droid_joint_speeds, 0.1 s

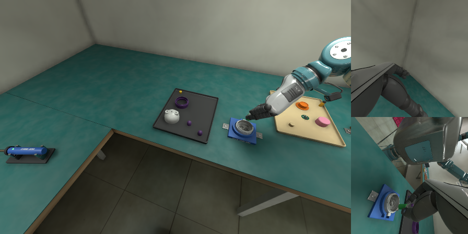R joints 96 53 -75 88 129 -83 -116, 538 -200 80, 30 39 -87, -76 65 2, 2, tips 15 34 124, 16 58 126, 7 44 63. L joints 153 42 -84 117 74 -98 144, 530 152 432, 69 -45 -56, -57 -82 -4, 96, tips 15 12 123, 21 -106 124, 4 -106 125. Torso joints 158. Base. Camera 215 8 407, 66 7 -75, 10 -99 0

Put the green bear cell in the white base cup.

[-0.16, -0.03, -0.01, 0.02, -0.06, 0.06, -0.14, 1.00, 0.000, 0.000, 0.000, 0.000, 0.000, 0.000, 0.000, 0.000, 0.000, 0.00, 0.00, 0.00, 0.00, 0.00, 0.00, 0.00, 0.00, 0.000, 0.000, 0.000, 0.000, 0.000, 0.000, 0.000, 0.000, 0.000, 0.000, 0.000, 0.000, 0.00]
